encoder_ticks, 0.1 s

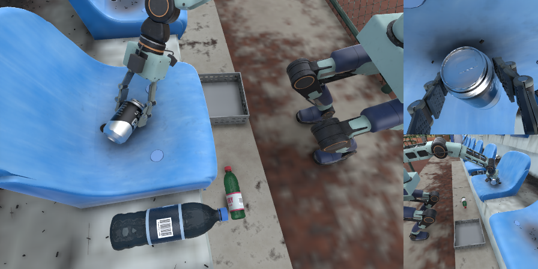R joints 10 76 14 40 27 43 -75, 841 62 533, 45 46 -76, -75 67 -4, 69. Torso joints 31. Camera 712 409 1049, -10 -44 -89, -99 16 3
2167,2909,2213,2505,2353,2542,1193,69,31

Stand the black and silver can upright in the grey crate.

2167,2909,2213,2505,2353,2542,1193,61,31
